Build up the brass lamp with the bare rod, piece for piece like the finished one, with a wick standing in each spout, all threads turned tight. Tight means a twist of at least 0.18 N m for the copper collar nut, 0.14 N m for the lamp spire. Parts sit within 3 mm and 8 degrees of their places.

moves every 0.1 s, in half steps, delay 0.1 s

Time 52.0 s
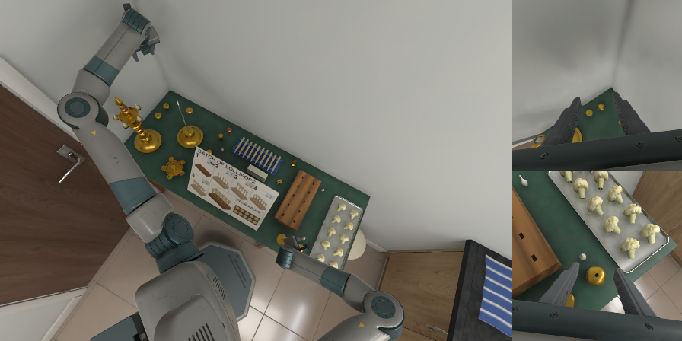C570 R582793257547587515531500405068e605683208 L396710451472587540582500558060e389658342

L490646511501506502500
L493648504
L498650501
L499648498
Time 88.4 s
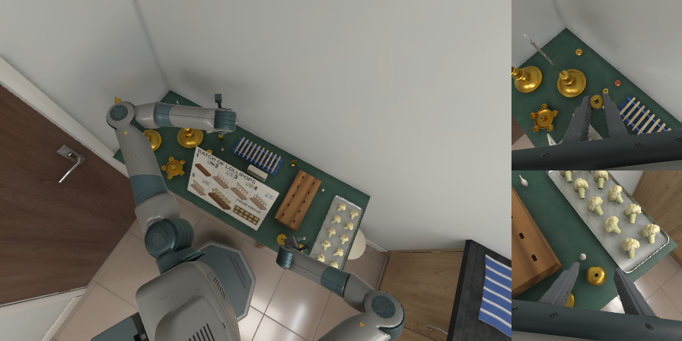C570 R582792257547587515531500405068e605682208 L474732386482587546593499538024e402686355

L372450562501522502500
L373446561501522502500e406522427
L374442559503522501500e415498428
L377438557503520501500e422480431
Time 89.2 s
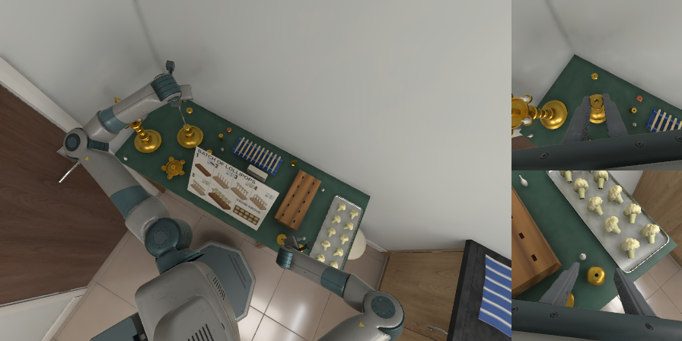C570 R582792257547587515531500405068e605682208 L436716405493587549599499516024e374690333

hold
hold
hold
hold
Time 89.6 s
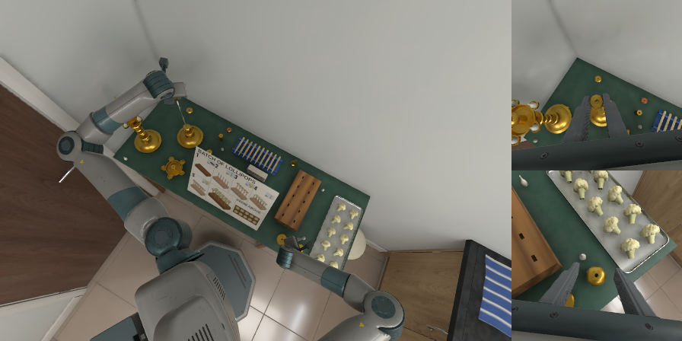C570 R582792257547587515531500405068e605682208 L433717407493587549599500515024e371689330

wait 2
L501506497
L502516496
L502528496
L501540497
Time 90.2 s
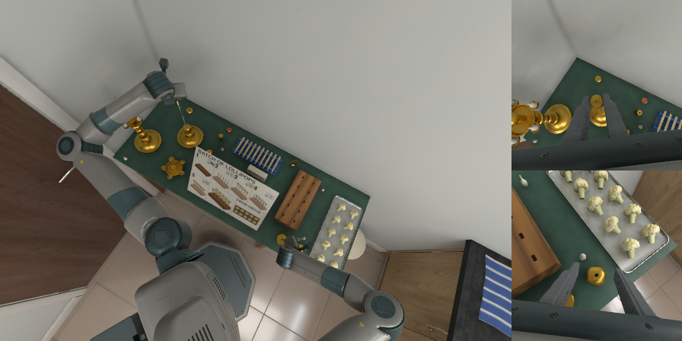C570 R582793257547587515531500405068e605682208 L433718407493587550599500515024e371689330

L501550497500502500500
L499562498
L498586497e488512484
L500614496e488514484
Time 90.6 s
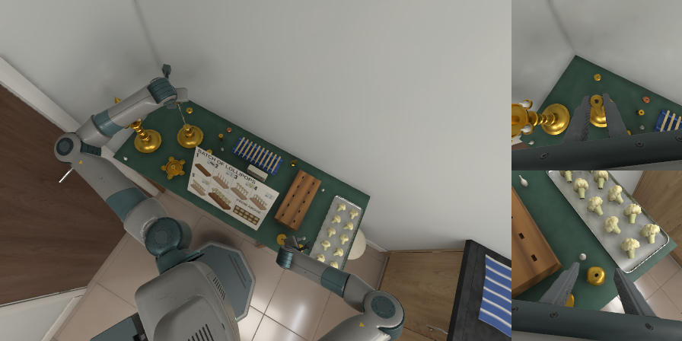C570 R582793257547587515531500405068e605682208 L433725407493587550599500514024e369689328

L500636496e493514488
L501646497e496510493
L501650497e499508498
L501648497e506514506
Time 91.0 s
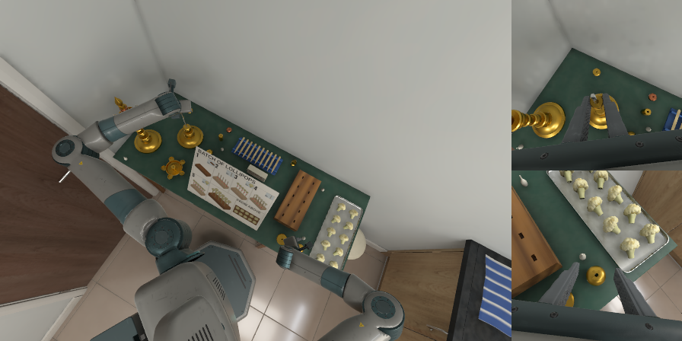C570 R582792257547587515531500405068e605682208 L433745407493586550599500514024e368691326

L500634496
L501614497
L500586496
L500562496
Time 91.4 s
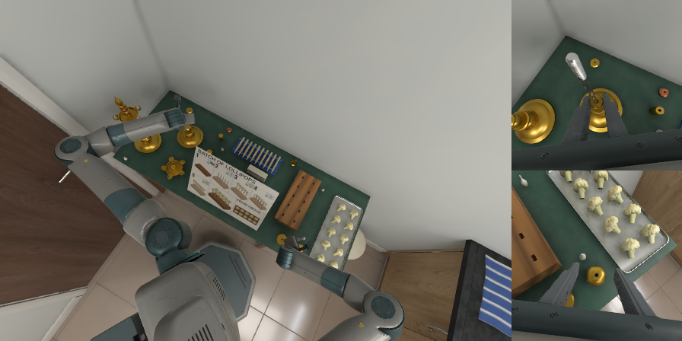C570 R582792257547587515531500405068e605682208 L433767407493586550599500514024e368693327

L500538496
L500522496500500500515
L499510498
hold
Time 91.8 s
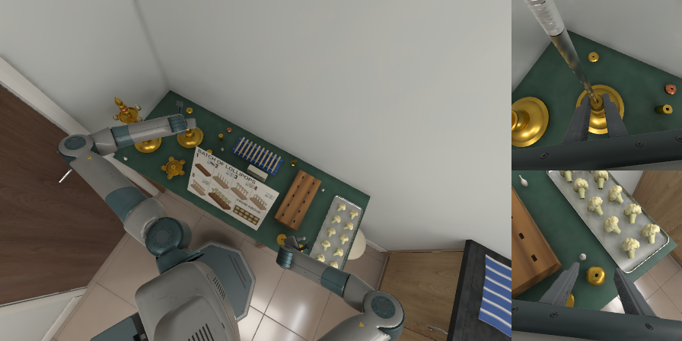C570 R582793257547587515531500405068e605682208 L433775407493586550599500514032e369693328

hold
hold
hold
hold
Le504484507
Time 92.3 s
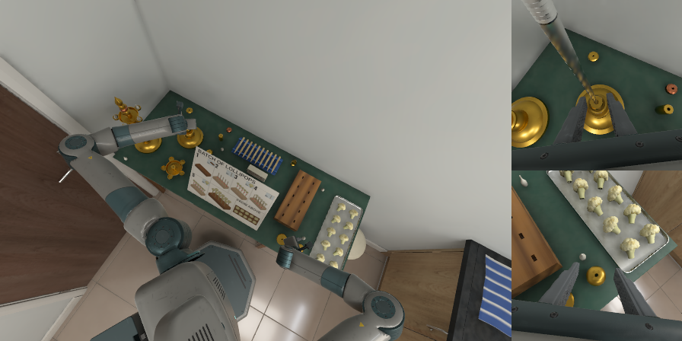C570 R582793257547587515531500405068e605682208 L433776407493587550599500514039e370693328

Le507468512
Le513460518
Le513456518
hold
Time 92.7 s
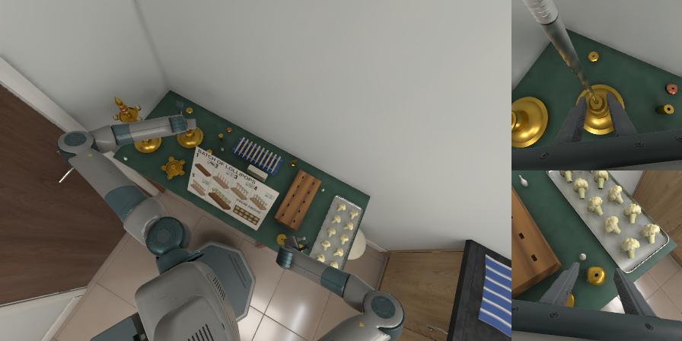C570 R582793257547587515531500405068e605682208 L433776407493586550599500514039e370690329

hold
hold
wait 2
L500498496
hold
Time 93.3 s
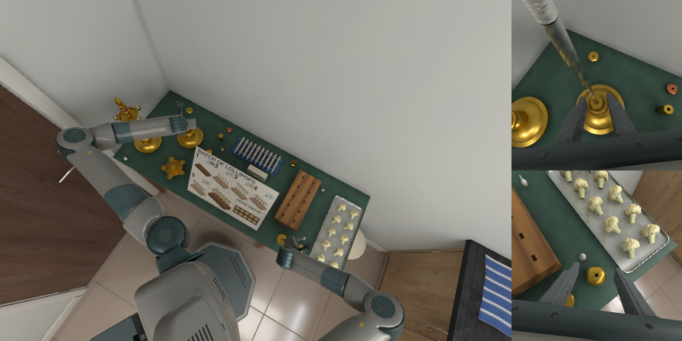C570 R582793257547587515531500405068e605682208 L433776407493587550599500514039e371686330

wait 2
L500488493
L501476486
L502454473
L505434462500500500521
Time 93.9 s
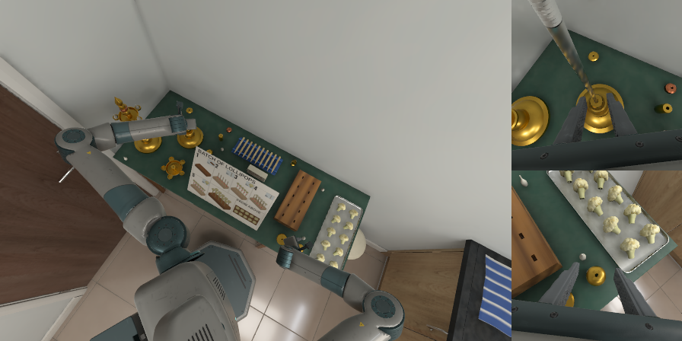C570 R582793257547587515531500405068e605682208 L433774406493587550599500514039e371686330

L506412452500502500500
L506396449500504500500e474488465
L504378457500508500500
L504364472500510500500e478492469
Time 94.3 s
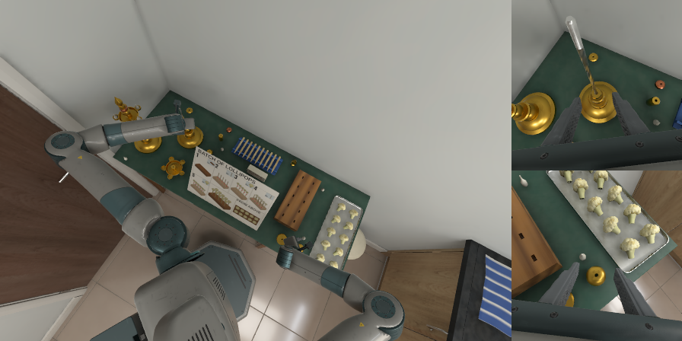C570 R582793257547587515531500405068e605682208 L434761400494587550599500513060e367684325

Re498502501 L502354487500514500500e483490475
L502350499500516500500e491490485
L498350513500516500500e497486495
L497354525500516500500e509488511
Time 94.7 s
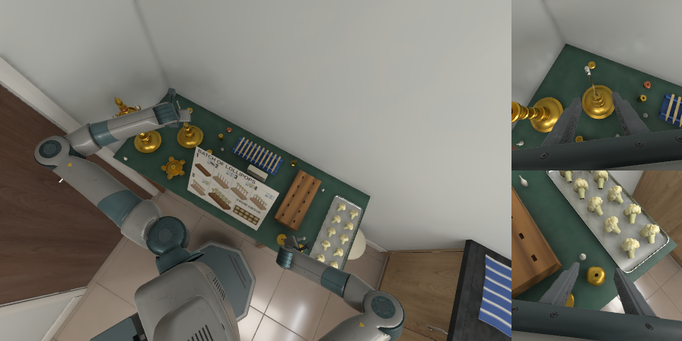C570 R582792257547587515531500405068e605682208 L435739398498587550600500505060e363682320

L494370551500516500500e516488523
L490392579500518500500e528490537
L484434608500518500500e537496548
L483468628500518500500e542500554
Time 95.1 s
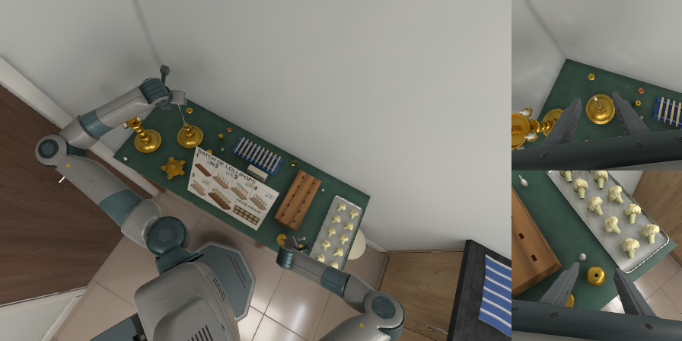C570 R582792257547587515531500405068e605682208 L434720406502587549600500496060e365680322

L481494641503518501500e547504558
L479508645503518501500e550508558
L479524642504518500500
L480542635503518501500
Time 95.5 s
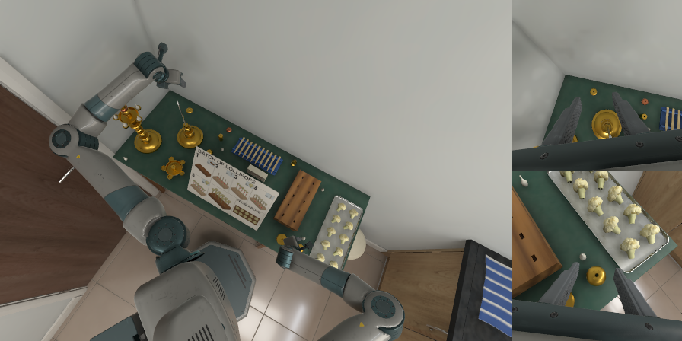C570 R582792258547587515531500405068e605682208 L431719428507587548599499486060e372680331

L482572612503518501500
L486600588504518502500
L491626562506518501500
L493638542506518501500e519520519
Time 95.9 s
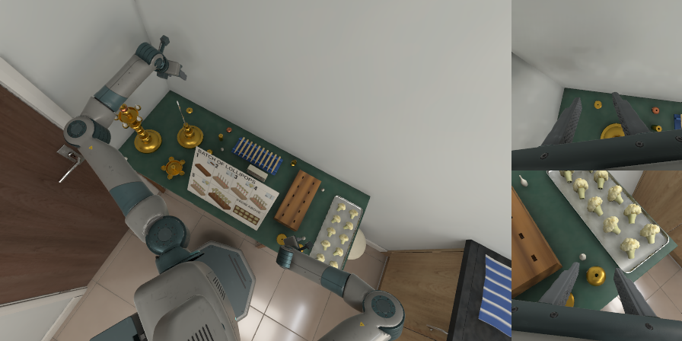C570 R582793257547587515531500405068e605682208 L429731446512587547597499476060e379681339

L494646525503516501500
L495648515503516501500
L498650508502516499500
L499650506502516499500
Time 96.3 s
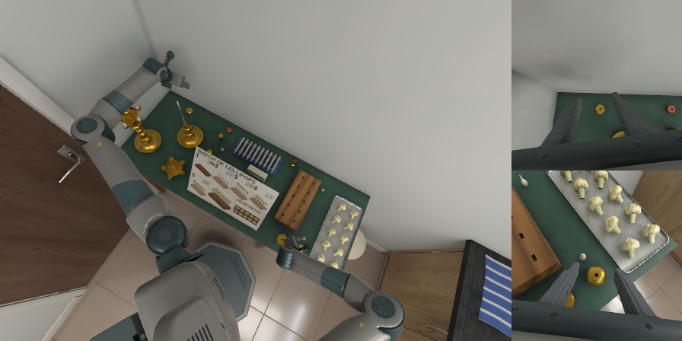C570 R582792257547587515531500405068e605682208 L428753451517587547594500467060e382684341

L498650504500516500500
L499646503500516500500
L497640502501514502500
L497628502503512501500
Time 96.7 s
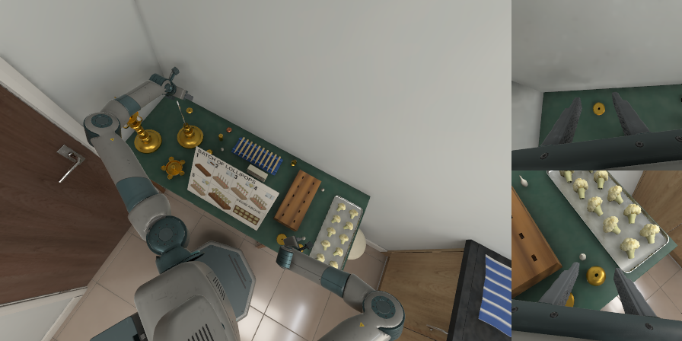C570 R582792257547587515531500405068e605682208 L429777452521587545591499459060e387686345

L496600500
L496570500
L496538498
hold
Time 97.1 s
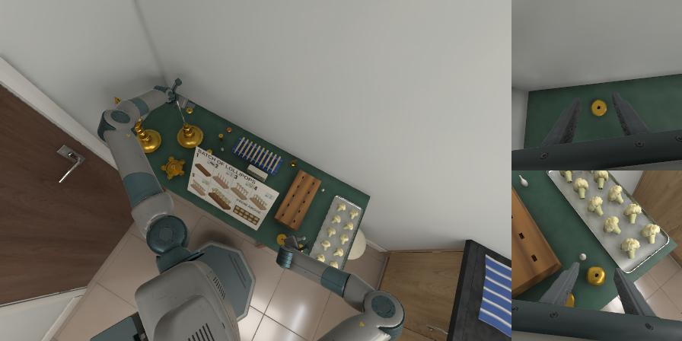C570 R582793258547587515531500405068e605682208 L428794452523586545589500455060e395689351

L500504496
hold
hold
hold
hold
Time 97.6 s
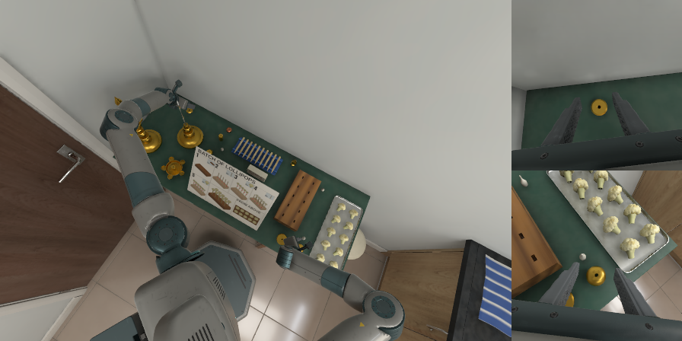C570 R582793257547587515531500405068e605682208 L428795452523586545589500455060e397690352

hold
L501494494
hold
L500494493
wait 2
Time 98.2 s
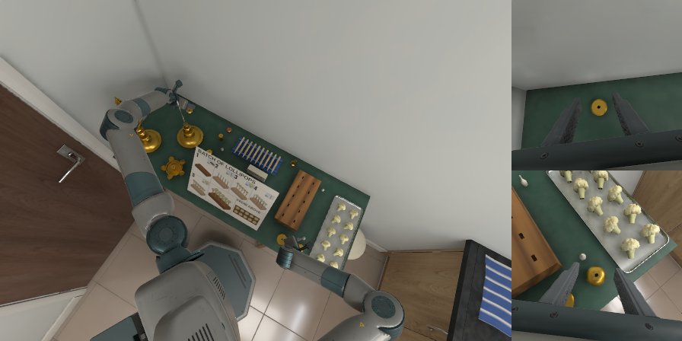C570 R582793257547587515531500405068e605682208 L428795452523586545589500455060e397690352

hold
hold
L502504496
L501516494
L501534494
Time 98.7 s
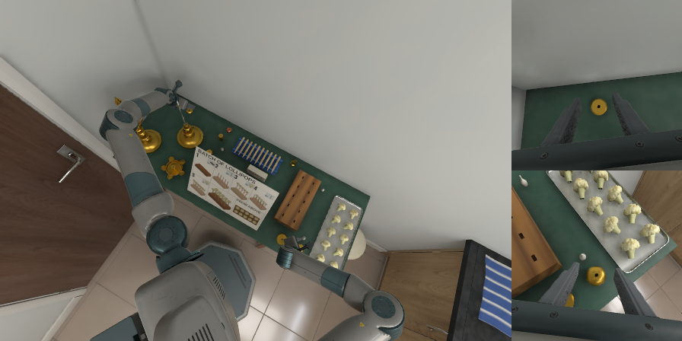C570 R582792257547587515531500405068e605682208 L428796452523586545589500455060e397690352

L500548496
L501548497
L499540498
L499526498
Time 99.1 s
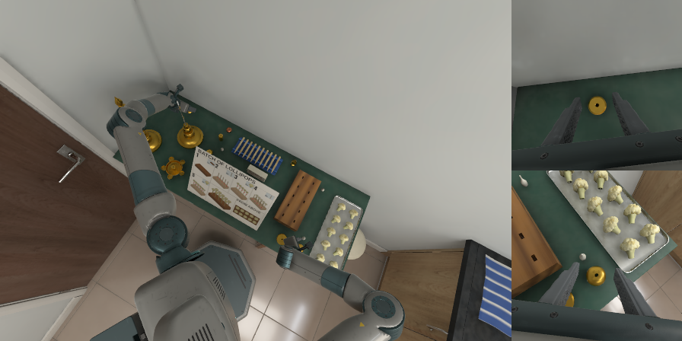C570 R582793257547587515531500405068e605682208 L429803452523586545589499455060e402691355

L498514497
hold
L500500496
hold
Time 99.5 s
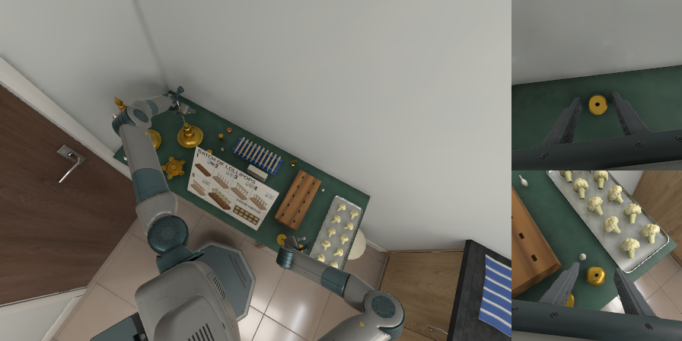C570 R582792257547587515531500405068e605682208 L428806452523586545589500455060e406692357

L501496494500500500460
L500496496500500500460
L500494496500500500460
L500494496500500500490
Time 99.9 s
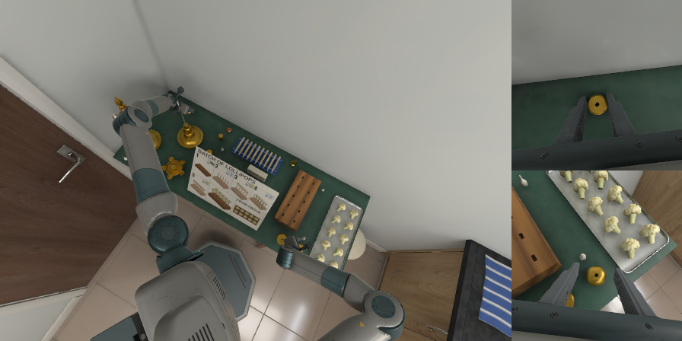C570 R582793257547587515531500405068e605682208 L428806452523586545589500455037e406692357

L500494496500500500490
L500494496500500500490
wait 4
L500488496
L501478494
L501458494
L503436493
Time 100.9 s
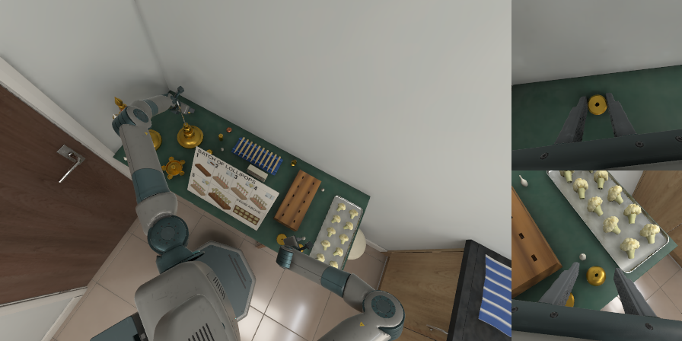C570 R582793257547587515531500405068e605682208 L428806452523587545589500455037e406692357

L501408490
L502384487
L501364486
L499350484
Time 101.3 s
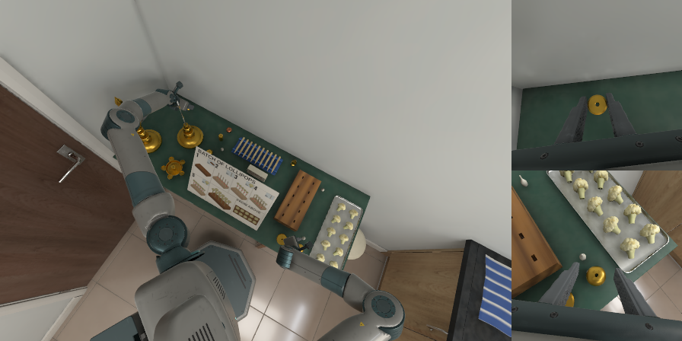C570 R582793257547587515531500405068e605682208 L429795451523587544589499455037e396689351

L498346482
L498344478
L501346471500496500500
L502348466500490500500e465436465
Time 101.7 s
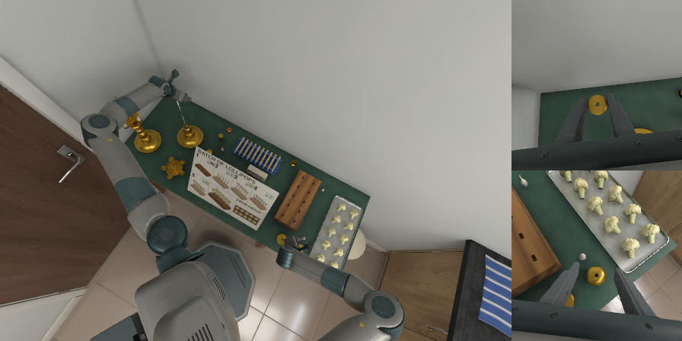C570 R582793257547587515531500405068e605682208 L429772449523587544589500455037e384685343

L502352454500480500500e466428464
L506356440500470500500e466426460
L508360422500462500500e463436455
L509374408500458500500e462452453
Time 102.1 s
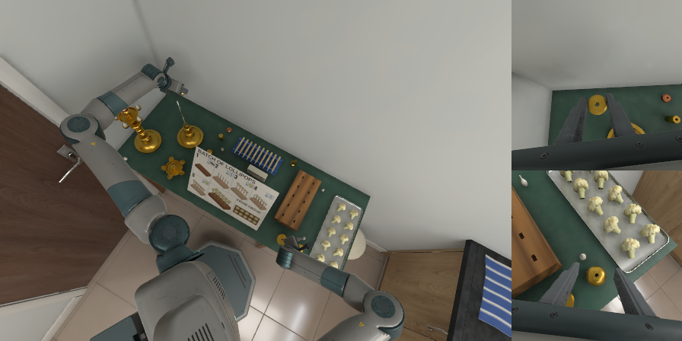C570 R582793258547587515531500405068e605682208 L429750443519587546593500463037e378676337

L508386399500454500500
L508392394500454500500
L508398394499456498500
L508404399499458498500
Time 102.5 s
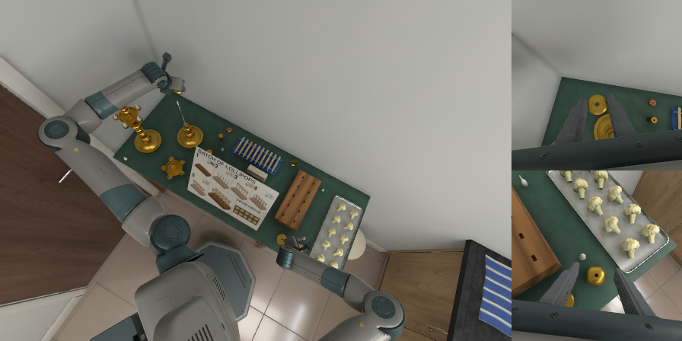C570 R582792257547587515531500405068e605682208 L431731429507586550599500486037e372668329

L507414401499462498500
L508426406500466500500
L506454426500476500500
L505486450497484499500e499500498
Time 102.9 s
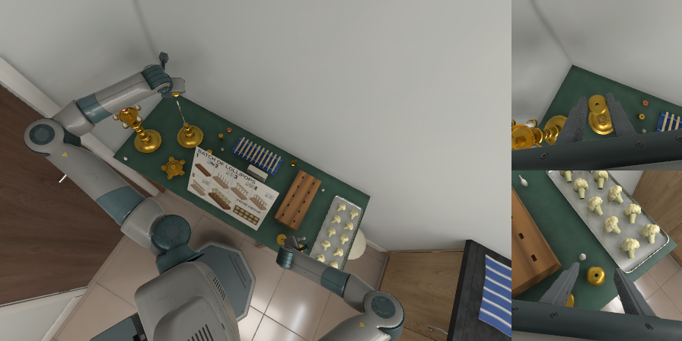C570 R582793257547587515531500405068e605682208 L432717414497586551600500507037e369663324

L500506474497492499500
L500510488
hold
hold
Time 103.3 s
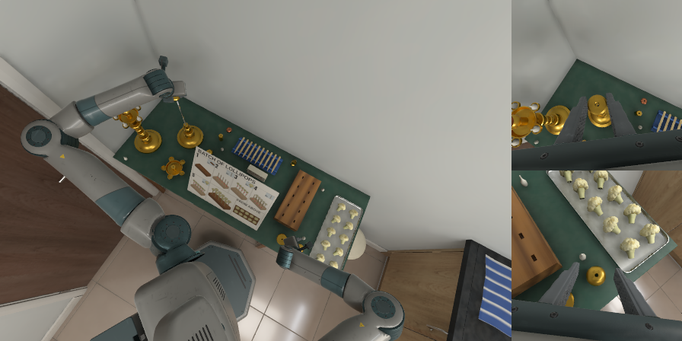C570 R582793257547587515531500405068e605682208 L432716408493586550599500514037e369662324

hold
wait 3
L499500498
hold
hold
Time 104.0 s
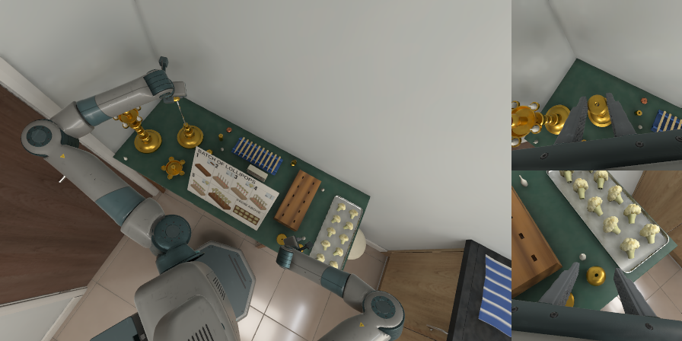C570 R582793257547587515531500405068e605682208 L433716408493587549599500514037e369663324

hold
L499506498
L499514498
L499528498
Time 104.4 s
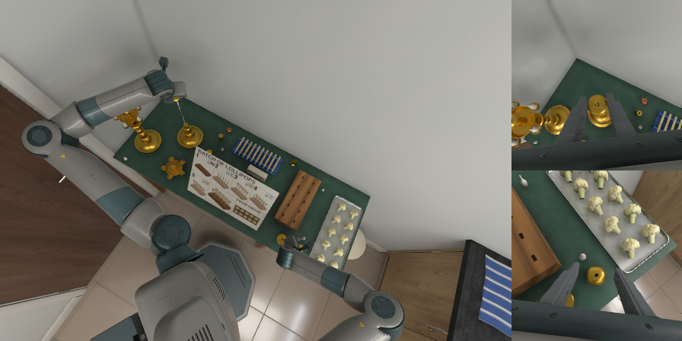C570 R582792257547587515531500405068e605682208 L433717408493587550599500514037e369663324

L501538497
L501544497
L500554496
L500574496
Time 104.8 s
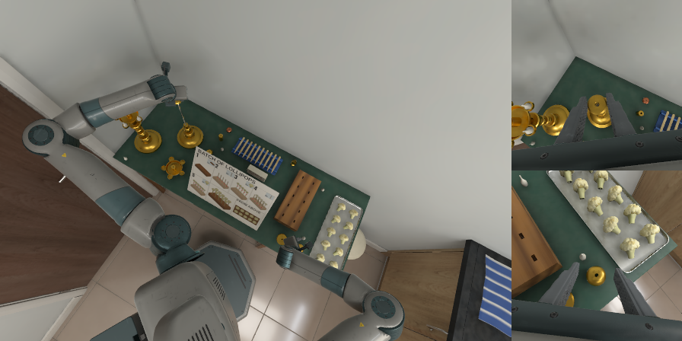C570 R582793257547587515531500405068e605682208 L433723408493587550599500514037e369663324

L500598496
L501620497e509520518
R499500498 L501634497e512524523
R501508497 L500642496e519530531
